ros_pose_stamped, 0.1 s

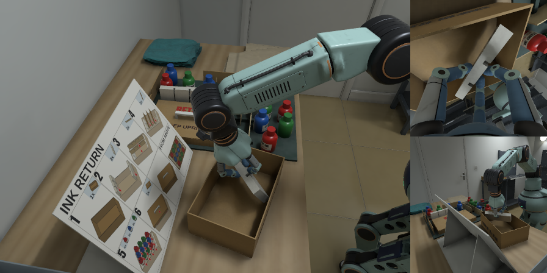R 460 352 104, -21 -31 -93, -49 -79 38, 19, tips 0 -21 146, 11 11 145, -11 11 144. Base. Camera 245 845 732, 41 -60 -69, -83 -55 -1
pose: {position: {x: 0.4598, y: 0.3517, z: 0.1042}, orientation: {x: 0.943, y: -0.270, z: -0.061, w: 0.184}}
gripper: {position: 0.0189}
thumb: {thumb_x: 0.0000, thumb_y: -0.0212, thumb_z: 0.1464}
index: {index_x: 0.0113, index_y: 0.0107, index_z: 0.1447}
middle: {middle_x: -0.0115, middle_y: 0.0106, middle_z: 0.1440}
base: {forward: 0.0000, left: 0.0000, turn_left: 0.000}

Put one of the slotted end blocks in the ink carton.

pose: {position: {x: 0.4535, y: 0.3773, z: 0.1046}, orientation: {x: 0.960, y: -0.253, z: -0.050, w: 0.106}}
gripper: {position: 0.0041}
thumb: {thumb_x: 0.0000, thumb_y: -0.0121, thumb_z: 0.1428}
index: {index_x: 0.0074, index_y: 0.0038, index_z: 0.1417}
middle: {middle_x: -0.0085, middle_y: 0.0046, middle_z: 0.1415}
